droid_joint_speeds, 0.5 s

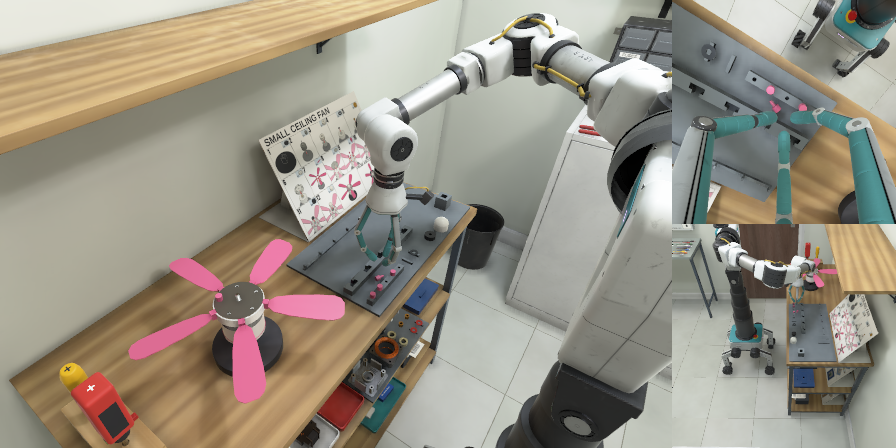R joints 97 47 -115 110 -93 70 152, 435 -159 897, 0 0 -100, -1 100 0, 19, tips 0 -16 199, 13 8 199, -14 8 200. Torso joints 407. Base. Camera 95 470 1544, 47 -63 -61, -80 -60 0

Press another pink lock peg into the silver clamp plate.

[-0.07, 0.09, -0.04, 0.01, -0.09, -0.06, -0.04, 0.89, 0.000, 0.000, 0.000, 0.000, 0.000, 0.000, 0.000, 0.000, 0.000, 0.000, 0.000, 0.000, 0.000]
